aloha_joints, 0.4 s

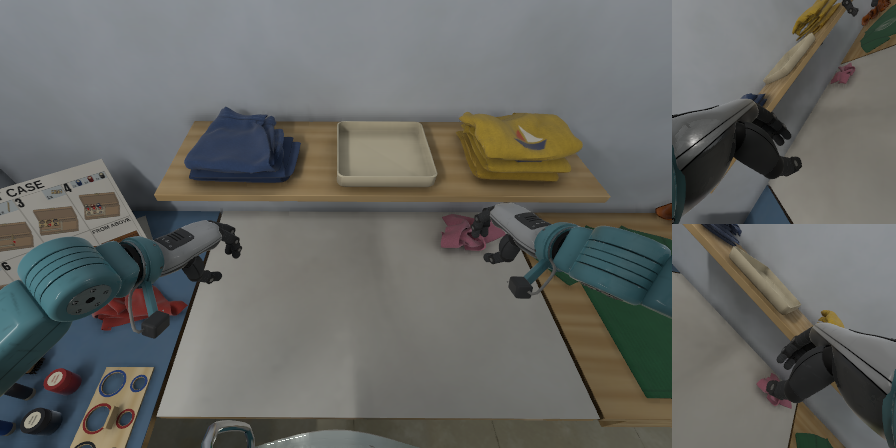R joints 24 69 -45 130 19 -53 59, 431 -268 323, 26 4 -97, 95 16 26, 31, tips 15 24 124, 21 70 125, 4 70 125. L joints 3 47 -18 135 35 -59 16, 390 194 323, 23 -13 -97, -84 48 -26, 31, tips 15 -24 124, 21 -70 125, 4 -70 125. Torso joints 519. Base. Head 0 50. Camera 97 2 773, 65 0 -76, 0 -100 0
[0.048, 0.821, -0.317, 2.350, 0.602, -1.035, 0.288, 0.33, 0.015, -0.024, 0.124, 0.021, -0.070, 0.125, 0.004, -0.070, 0.125, 0.411, 1.201, -0.783, 2.266, 0.336, -0.921, 1.022, 0.33, 0.015, 0.024, 0.124, 0.021, 0.070, 0.125, 0.004, 0.070, 0.125, 0.519, 0.000, 0.000, 0.000, 0.000, 0.867]

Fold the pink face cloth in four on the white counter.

[0.047, 0.821, -0.317, 2.350, 0.602, -1.035, 0.288, 0.34, 0.015, -0.023, 0.124, 0.021, -0.070, 0.125, 0.004, -0.070, 0.125, 0.410, 1.201, -0.783, 2.267, 0.336, -0.920, 1.022, 0.33, 0.015, 0.024, 0.124, 0.021, 0.071, 0.125, 0.004, 0.070, 0.125, 0.519, -0.003, -0.117, 0.003, -0.001, 0.864]
